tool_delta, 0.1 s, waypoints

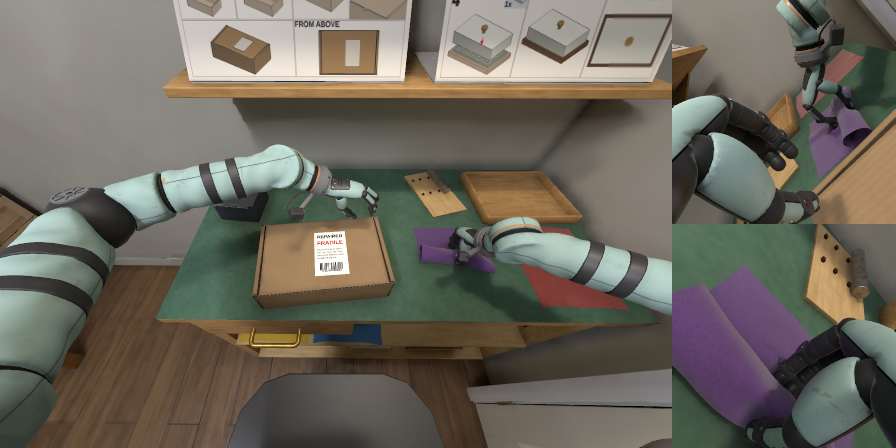R 318 520 309, 1 100 -7, 3 7 100, 24, tips 13 16 105, 17 53 105, 3 52 106. L 60 393 341, 39 92 2, -92 39 -3, 29, tips 12 -19 104, 18 -60 105, 3 -60 105. Base. Head 0 43. Camera 537, 0 79 62, 100 0 0

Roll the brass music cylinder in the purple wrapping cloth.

R500501501501500500486t502525493i500487495m500493497 L500501500500500498501t500499500i500501500m500500500 B500500500 E499500
